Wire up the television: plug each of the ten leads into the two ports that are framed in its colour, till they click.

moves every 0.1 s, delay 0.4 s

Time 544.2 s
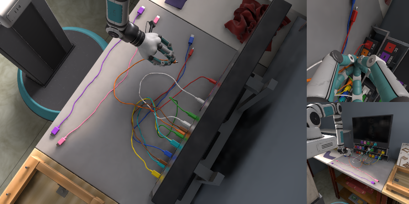C576 R521794363577555466516433427004t500483645i503495642m505506643r495503643l484499644e471658384

R523510483499507498500
R521509484499505499500
R521509485499504499500
R519508487
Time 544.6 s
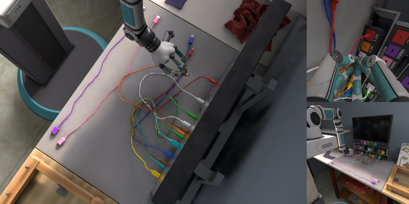C576 R533800353571550450498431428004t500483645i503495642m505506643r495503643l484499644e473667386

R515506489
R507502494t500515491i486508488m487484486r514485485l522501486
R501500498t500512494i490507492m490488490r511489489l517501490
hold
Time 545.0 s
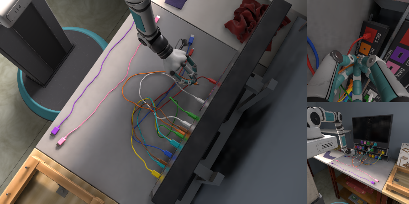C576 R542804347568548445493430429004t500483645i503495642m505506643r495503643l484499644e473675385

hold
R503498497501502502500r511488489l518501490
R507498494502503504500
R510497493503503504500t500514492i488508491m489486488r512487488l519501488
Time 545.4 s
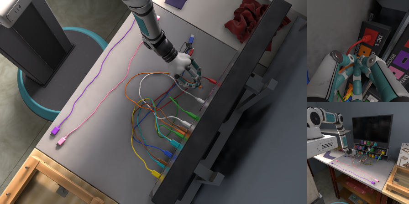C576 R545805345569548446493430429005t500483645i504495642m506506644r495503643l484499644e473677384

R511497493503503504500t500513493i489507492m489487489r511488489l518501489
R510498493502502503500
R507498494
R505499496
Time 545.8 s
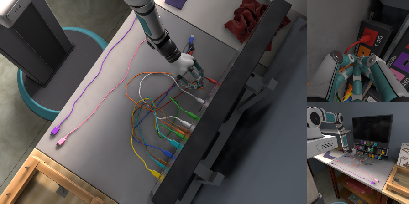C576 R547805343564553445493432427005t500483645i503495642m506506644r495503644l484499645e473676384

R504499497
R503499497
R502498497
Rt500515492i487508490m488485487r513486487l521502488
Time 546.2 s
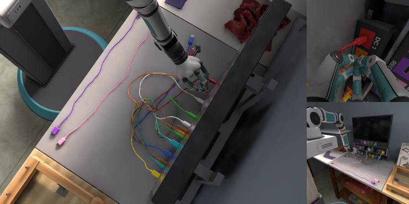C576 R551805341562555444494433426005t500483646i503495642m506506644r495503644l484499645e472676383

Rt500517490i485509487m486483484r515484484l524502485
Rt500518489i482510485m485481482r516482482l526503483
hold
hold
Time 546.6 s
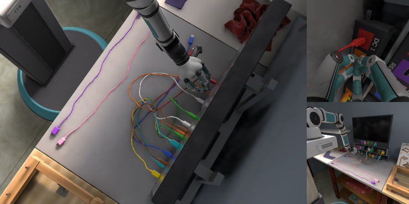C576 R552805340562556445494433426005t500483645i503495642m506506644r495503644l484499645e472676382

R501499499500500500500r516482481
hold
R501498498
hold
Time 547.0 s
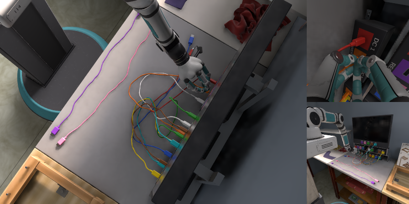C576 R552805340562556445494433426004t500483645i503495642m506505644r495503644l484500645e472676382

R502498499
R502499499
R501500498
R501500497
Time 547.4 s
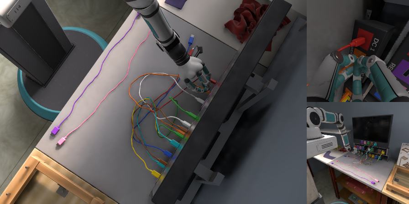C576 R553804340562556445494433426004t500483645i503495642m506505644r495503644l484500645e472676382

R501499496
R502498497
R502497498
hold
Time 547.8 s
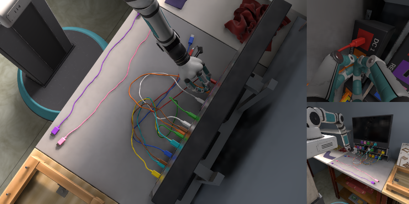C576 R553805340561556445494433426004t500483645i503495642m506505644r495503644l484500645e472677382

R502499498
hold
hold
hold
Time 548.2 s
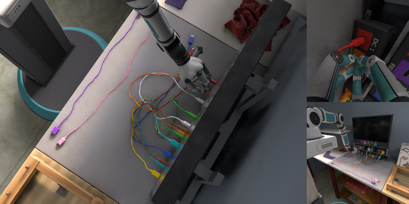C576 R553804340561556445495433426004t500483645i503495642m506505644r495503644l484500645e472676382

hold
R502498497
R503499498
R503500499
R503501498
R502501497
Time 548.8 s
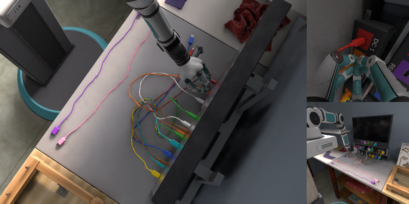C576 R553805340561556445495433426004t500483645i503495642m506505644r495503644l484500645e472676382

R501499496
R501498495
R502497496
R503497498
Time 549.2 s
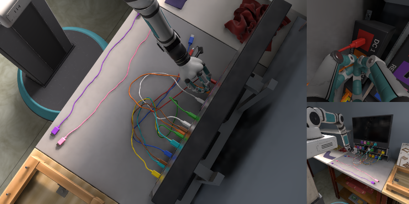C576 R553805340561556445494433426004t500483645i503495641m506505644r495503644l484500645e472677382

R504498498
R503499497
hold
hold
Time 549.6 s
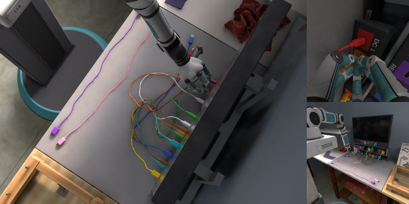C576 R553805340561556445495433426004t500483645i503495641m506505644r495503644l484500645e472677382

R503498497i483509485l525504482
R503497496t500515491i488507489m488486486r513486486l521502486
R503496496500501500500t500503497i504502499m498500496r502501496l507499495
R502496497t500493501i519497505m508513502r492515502l493494501
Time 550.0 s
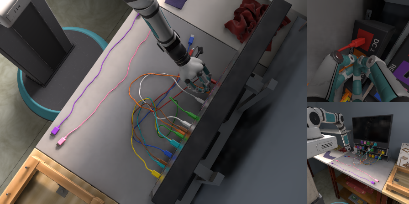C576 R553805340561556445495433426004t500483645i503495641m506505644r495503644l484500645e472677382

R501496497t500490502i522496506m509516503r489518504l490493503
R499497498499499499500t500490502i519497505l489492503
R498497499497497496500t500493501m507510503r494508502l493494502
R498496499495494493500m508510504l498498500
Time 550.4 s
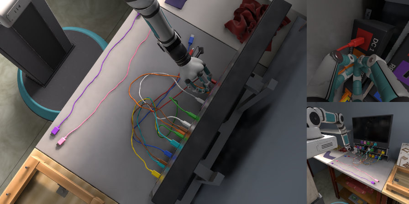C576 R554804339561557444494433426011t500481645i507495641m508509644r495506642l483499644e472676382

R498496500494492491500i504500501m508510504
R497497501494492491500i502500501m508510504
R494498503494492491500m507509504
R490500505494492492500t500501500i499500500m502502501
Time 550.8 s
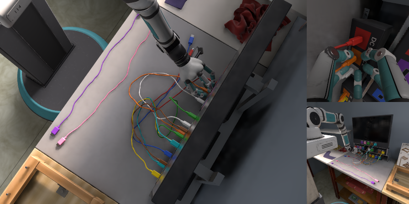C576 R553803339566552445494431428035t500471647i525492646m512517644r485521647l473491647e472677381

R489500505496495495500t500502500i499500500m498497499
R490501504m497495499
R493504503t500502499
R496508502t500503500i498500500r501499500l501501500
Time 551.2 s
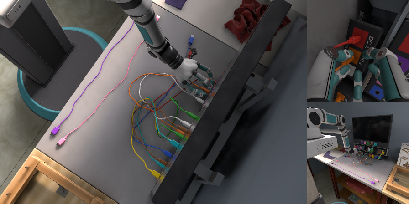C576 R552802341578538450494425434043t500471647i526492647m519527648r484522647l474491646e472682379

R498509501t500502500i499500500
R497508500t500505498i492502497m495493497r505494497l507502497
Rt500509495i485505493m490487493r509488493l514504493
Rt500512494i482506490m488484490r511485491l518505491
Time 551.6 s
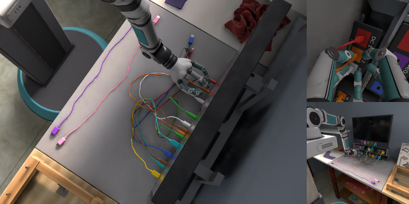C576 R549805342579536450493425435038t500474646i525492647m516522647r484521647l474491646e471684379

R499499500i488504493m492489493l512504494
Ri494502497m496495497r504495497
Rr503497498
Rm497497498r503496498l505501498
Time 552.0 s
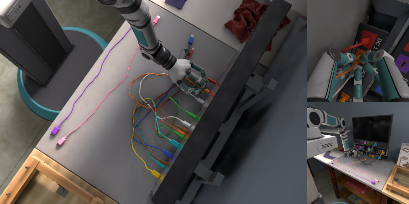C576 R549807342579536450493425435013t500484642i512496641m508511641r492511641l486495641e471686379

Rt500503500i496502499m497496498
hold
Ri496503498l505502498
Rt500501500i500502500m499499500r501499500l502500500
hold
Rt500502500i499502500m498498499r502497499l503501499
Rt500504499i496503499m497496498r504495498l505501498
Rt500506497i494503496m495493495r505493495l508502496
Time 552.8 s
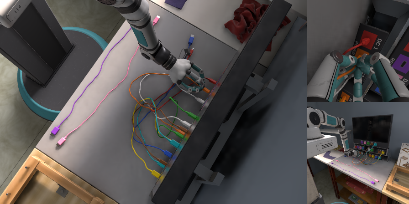C576 R548807342579536450493425435008t500486643i509496641m507509642r494509642l488497641e471686379

R500498498t500506497i493504496r505493495l508502496
R501497498l508502496
R503497497m495493496
R504498496l508502496
R506497495
R508497494r505493496
R509497493
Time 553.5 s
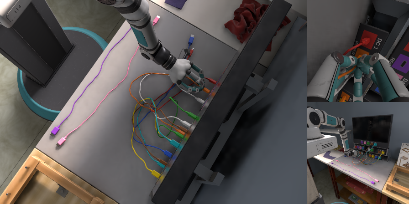C576 R549807342579536450494425435005t500488643i507496641m506508641r494508641l489497641e471686379

R510497492
R510498493t500505498m495493495
R511497493l509503495
R513496492
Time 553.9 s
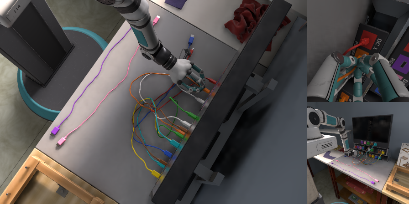C576 R549807342579537451494425434005t500488642i506496640m506508642r494507642l489497642e471686379

R514495490
R516495489
R517495487
R519495486
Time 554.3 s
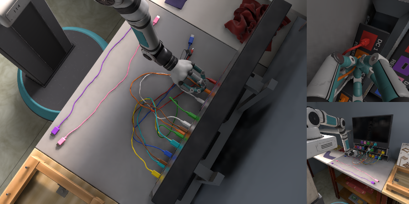C576 R550807342579537451494425434005t500488643i506496639m506507642r494507642l488496642e471687379

R501501498500500500500
hold
Rt500507496l511504495
Ri495503498m495493495r506493495
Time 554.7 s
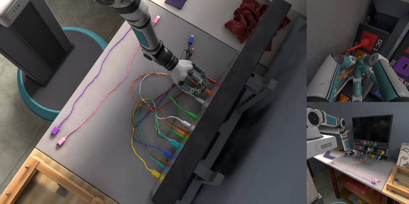C576 R550807341579538451495425434005t500487644i506495639m505507641r493506641l488495642e471687379

hold
Rm496492495
hold
R502499497t500505497i497503499m497494496r504495496l508503495
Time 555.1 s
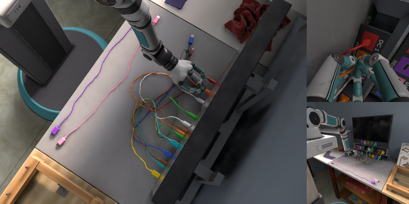C576 R550808342578538451495425434005t500488643i506496639m505508642r494507642l488496643e471687379

R500498499501500501500t500497500i506500503m503502500r499503500l499500499
R497496501502500502500t500490503i515497506m508510504r493511504l490497503
R493494503502500503500t500488504i517496507m510511505r491513505l488496504
R488490506503500505500t500489503i518495506l489496503
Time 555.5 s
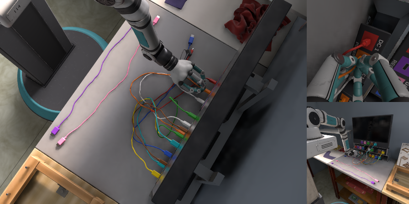C576 R550808342579538451495425434005t500488643i506496640m505508642r494507642l488496643e471687379

R483486509504500507500t500492501i508498502l495498501
R482478510505500508500i502499500
R484467510506500509500t500499500i499500500m501501500
R487456508505500508500t500502500
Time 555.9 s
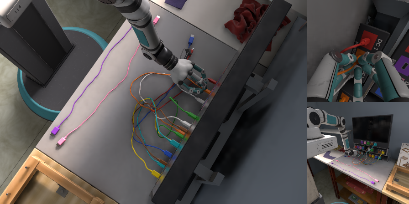C576 R548806343577542452498427432027t500478646i520494645m512517646r488517646l479493646e472680379

R490448506504499506500t500503500
R490456508503494505500
R488474511503489506500
R486491513503485506500
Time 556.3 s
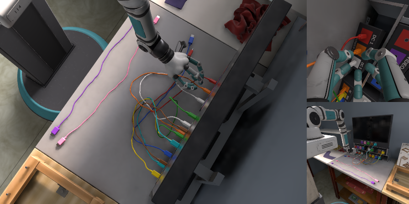C576 R541795347571555456507432427036t500472647i524492647m515520647r486520647l476492646e470659380

R488500513503482505500
R490504513502481504500t500499500i501500500m501501500r499501500l499500501
R493504511501481503500
R494505510501481502500l499500500
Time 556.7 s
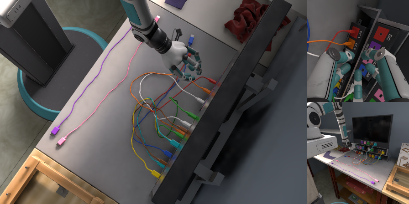C576 R536781351570563466521437425034t500475647i524492647m515520647r486520647l476492646e465643378

R496505509501480502500m500501500
R497505508500480503500
R498504507500481503500
R500504507500481502500
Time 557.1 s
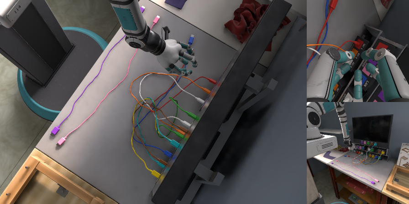C576 R533783357573567488544440433036t500474647i525492647m516521647r485521647l475492647e463642372

R501505507500481502500
R502505507500481503500
R503503506500481503500
R503503505499480502500
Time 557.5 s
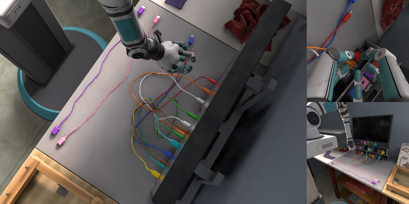C576 R532785362571570509564442449037t500474647i525492647m516521647r485521647l475492646e461644366

R502504505499480502500
R503504505499481502500
R503504505499481502500
R503504505498481502500
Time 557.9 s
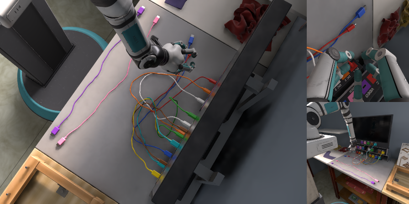C576 R534788365562573527578445470037t500474647i525492647m516522647r485521647l475492646e461647363

R504503505498481502500
R504504505498480502500
R504505504498481502500
R504507503498482501500
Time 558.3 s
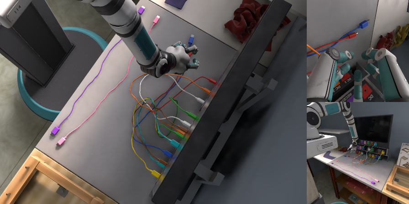C576 R535790368550576542585447495037t500474647i525492647m516522647r485521647l475492646e462652361

R504509503498483501500
R503512503498487501500
R502516502499491500500
R500513501500495500500
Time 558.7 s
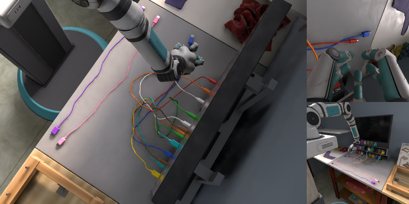C576 R537793370534578552584450521037t500474647i525492647m516522647r485521647l475492646e464660361

R499506500
hold
hold
hold
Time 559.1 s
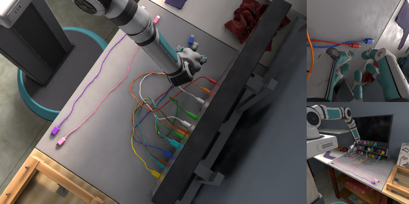C576 R538799371523580556579451536037t500474647i525492647m516522647r485521647l475492646e466669362

R499500501
R499505507500502500500
R499511513500505499500
R499513516500505499500
R499511514501504499500
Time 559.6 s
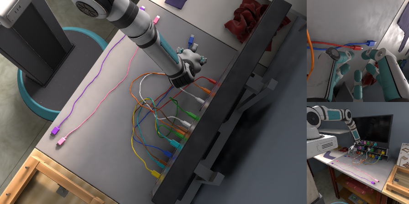C576 R539800371523580556579451537037t500474647i525492647m516522647r485521647l475492646e466670362

R500509512501503499500
R501507510500503500500
R501505508500502500500
R501504507
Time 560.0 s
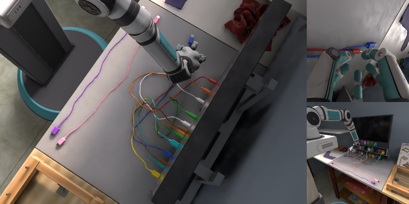C576 R539805377527580554581451532037t500474647i525492647m516522647r485521647l475492646e467672365

R503502503
R504500499
R504498497
R503498497
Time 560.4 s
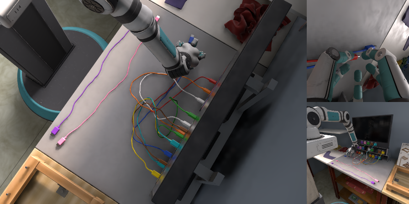C576 R540808381529579554582450529037t500474647i525492647m516522647r485521647l475492646e468674367

R503499497
R503499497
hold
hold
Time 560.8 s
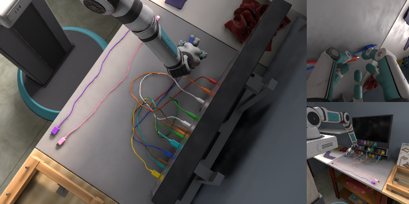C576 R542809381529579554582450529037t500474647i525492647m516522647r485521647l475492646e468676367

R498500500
R498501500
R498502500
R499502500
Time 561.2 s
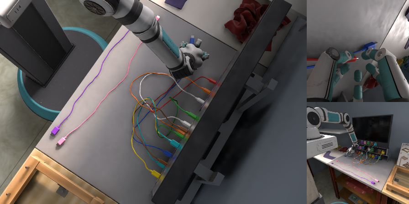C576 R543809380529579554582450529037t500474647i525492647m516522647r485521647l475492646e468677367

Rt500499500
hold
hold
R500496502500501499500t500497501
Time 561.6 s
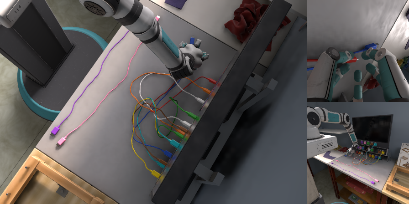C576 R543810380529579554582450529036t500475646i525492647m516522647r485521647l475492646e468678367

R502493504500502499500
R504493506500503500500
R505495507500503500500t500501500
R505497507500504500500t500501500
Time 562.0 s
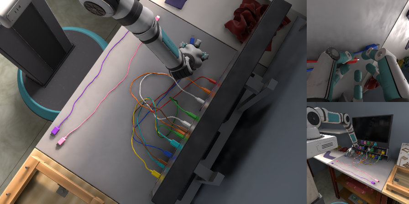C576 R543809380529579554582450528036t500474646i525492647m516522647r485521647l475492646e468677367

R505499507500504500500
R505501507500503499500
R504503506501502499500
R502505504501502500500
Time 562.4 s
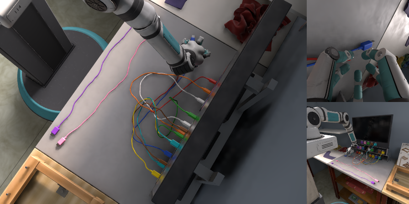C576 R546808383532579552583450524037t500473647i525492647m516522647r485521647l475492646e469675369

R500507502500501500500
R499504500
R499502499
R497501498t500497501
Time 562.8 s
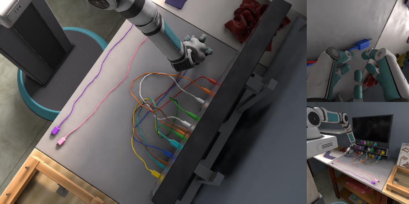C576 R548809386534579552584450521037t500473647i525492647m516522647r485521647l475492646e470677371

R495501497
R493501495t500496502l498499501
R492500493t500495502l498498501
R493500492t500494502
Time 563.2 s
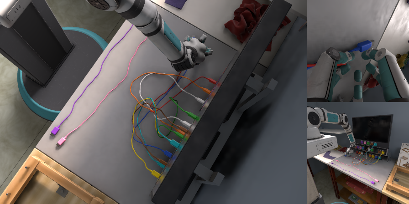C576 R548811386534579551584450521035t500476646i525492647m516522647r485521647l476493646e470678371

R493501492t500493502l497497502
R493501493
R493501493t500493503
R493501494t500493503
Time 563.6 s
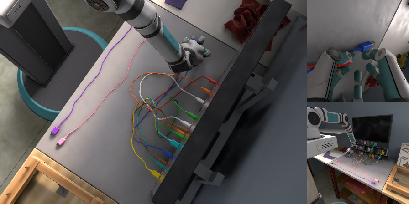C576 R546811383534579551584450521035t500476646i525492647m516522647r485521647l476493646e469677370

R494501494t500492503l496497502
hold
Rt500492503l496496501
Rt500500501i496501500m498497500r502497500l503500500
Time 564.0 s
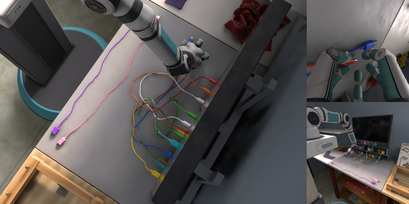C576 R544810381534579551584450521036t500475646i525492647m516522647r485521647l476493647e468677368

R497502499t500503501i495501500m497495500r503495500l505501500
Rt500504501i495501500m497495500
R498501500t500503501i495502500m496495500r503495500l505501500
Rt500504501i495502500m496495500r504495500l500499500
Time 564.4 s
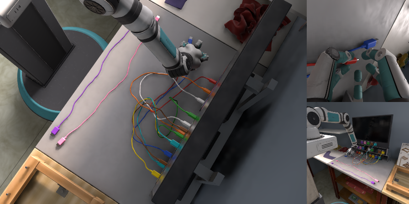C576 R544810380534579551584450521035t500475646i524492647m515521647r485521647l475492647e468676367

Rt500504501i495502500m496495500r504495500
Rt500499500i494502499m496495499r504495499
R499500500i494502499m496495499r504495499
Ri495502500
